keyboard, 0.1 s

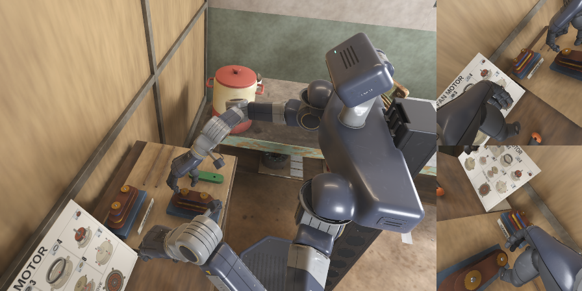R -83 771 607, 1 100 0, -93 1 -36, 40, tips 15 19 124, 24 74 126, 7 74 126, -10 41 65, -22 39 60. L -103 697 334, 1 100 0, 86 0 -52, 40, tips 15 -19 124, 21 -74 126, 4 -74 126, -12 -75 122, -27 -76 110. Base. Camera 912, 3 69 73, 100 -4 0

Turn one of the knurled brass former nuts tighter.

R> d4 s1 q4
